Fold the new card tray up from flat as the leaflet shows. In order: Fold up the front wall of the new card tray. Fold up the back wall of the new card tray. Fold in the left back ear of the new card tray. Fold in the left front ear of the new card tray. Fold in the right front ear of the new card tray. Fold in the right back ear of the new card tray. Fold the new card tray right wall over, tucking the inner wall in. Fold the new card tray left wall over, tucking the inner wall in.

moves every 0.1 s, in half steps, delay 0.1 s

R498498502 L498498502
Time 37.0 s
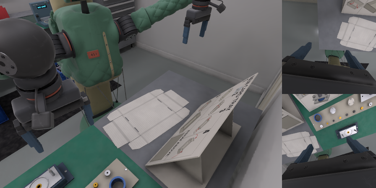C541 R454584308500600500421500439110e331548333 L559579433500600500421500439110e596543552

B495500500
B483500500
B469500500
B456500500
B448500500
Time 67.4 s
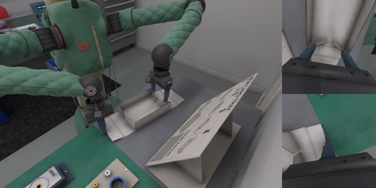C541 R459644355512598483417500445000e331558351 L520636401500600500443500582085e577562512

R523480512529490478500e471530497 L500514502
R530492507530490476500 L503514504
R542502494532492476500 L503514506
R548510483532492476500
R543506480530494478500
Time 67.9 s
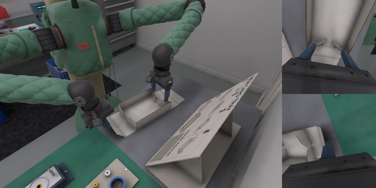C541 R466642355530595508424529442000e325565351 L521636401500600500442500581084e577562512

R536496485527496479500 L501512506500500500500
R528480497515498485500e509520494 L503516506
R517466505502500491527
R514460510493500493500
R514464510486500490540
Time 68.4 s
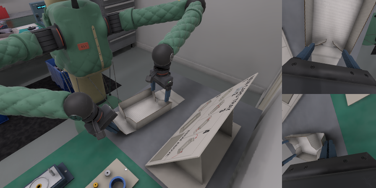C541 R473637352543588521431547445025e325571349 L521636401500600500442500582092e577562513

R521476514481500483529
R530490519478500480500 L501516504
R538496528478498478500
R545498534475498476494e522494496
R545502536473500477500e532490496
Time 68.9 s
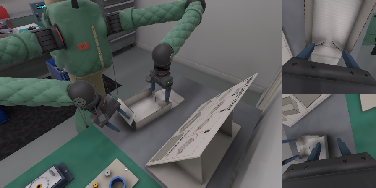C541 R482634357559581504440546435053e325569350 L521636401500600500442500582092e577562513

R543504537472500481487
R537504534470506493500
R527504527471512505500
R518510519467516510500
R506518509468520512494
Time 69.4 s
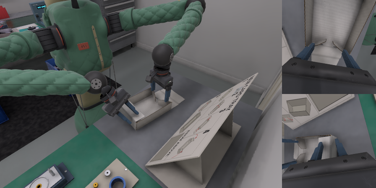C541 R491635364561576478437529428040e338564348 L521636401500600500442500582091e577562512

R498520500469522510500
R494518499471520507488
R491516496471520509500e561492499
R491512496473520507485e561490501
R495512495476516502500
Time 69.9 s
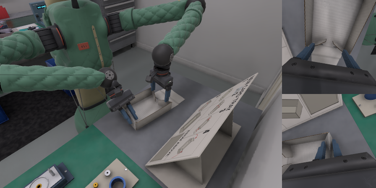C541 R489640363549571450424507436014e350562348 L521636401500600500442500582091e577562512

R497514496479512498500 L501512506500498500500
R499518496 L508490511500484500500
R500518498 L515468515500468500484
R498518500500500500500 L519458517500462500500e499480518
R499518504 L518462519500462500472e499480516
